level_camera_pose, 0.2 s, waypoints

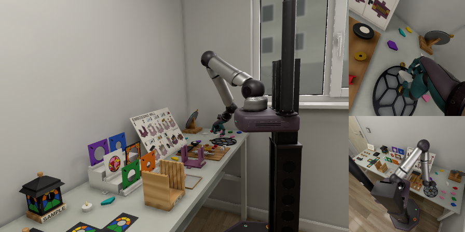R 290 432 1520, 7 100 7, -65 -1 76, 14, tips 17 26 107, 18 66 108, 6 44 66, -10 42 58, -21 41 53. Base. Camera 485, -1 18 98, 100 6 0
R573608630507600507435499576014t500500500i500500500m500500500r500500500l500500500 B500500500

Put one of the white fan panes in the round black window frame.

R569608631507599509419501558011t500501499i501496499r500499501
